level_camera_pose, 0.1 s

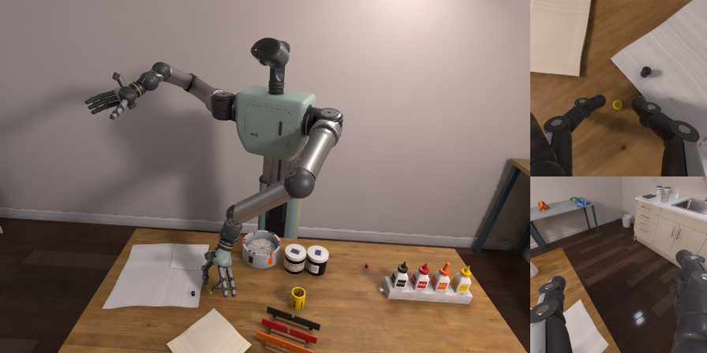R -602 399 1177, -56 34 -75, -81 -3 59, 126, tips 0 -75 145, 23 74 147, 0 74 147, -23 74 147. L -165 960 857, -33 82 -48, -76 7 64, 30, tips 0 24 145, 23 -102 129, 0 -23 147, -23 -103 129. Base. Camera 1007, 2 49 87, 100 -5 0
R350600544444534425419497559126t500500500i500500500m500500500r500500500 L459740464467582452424507564030t500500500i500500500m500500500r500500500 B500500500

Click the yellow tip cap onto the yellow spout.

R349600544 L459742464467582452424507564030i500501501
